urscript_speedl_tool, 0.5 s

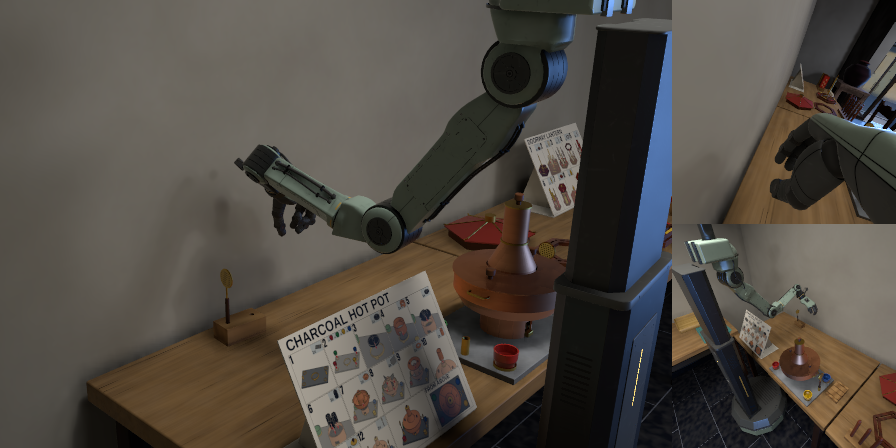R -102 639 1757, -13 95 27, 76 -8 65, 23, tips 19 35 148, 30 77 150, 8 77 149, -13 48 80. Base. Camera 872, 1 34 94, 100 -2 0

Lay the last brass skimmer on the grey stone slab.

speedl(in_tool([-0.057, -0.256, -0.031, 0.00, -0.01, 0.02]), a=5)
rq_move(203)
set_thumb([0.000, 0.000, 0.000])
set_index([0.000, 0.000, 0.000])
set_middle([0.000, 0.000, 0.000])
set_ring([0.000, 0.000, 0.000])
set_base([0.000, 0.000, 0.000])
